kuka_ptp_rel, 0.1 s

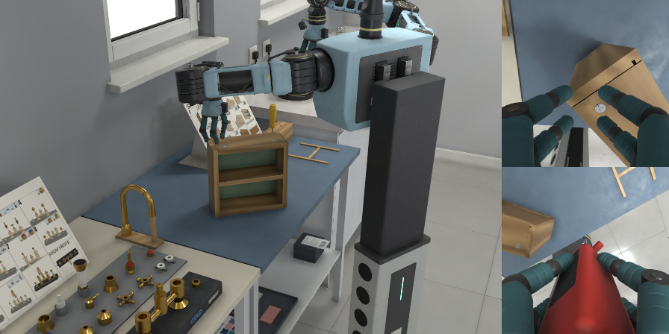R joints 100 41 -81 106 -79 103 -23, 437 -134 1306, 0 -1 -100, 0 -100 1, 21, tips 18 -19 130, 19 19 130, -19 16 130, -19 -16 130. L joints 81 61 -93 105 83 -81 168, 461 267 1111, 0 0 -100, 54 -84 0, 25, tips 19 21 131, 19 -20 131, -19 -21 131, -19 21 131. Torso joints 925. Base. Camera -1110 1194 1869, 75 -51 -43, -56 -83 0

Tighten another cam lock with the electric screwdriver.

R: PTP_REL {A1 -0.02, A2 -4.63, A3 -0.22, A4 -1.67, A5 -0.19, A6 -0.61, A7 2.89}
R: GRIP(6.5)
L: GRIP(24.4)
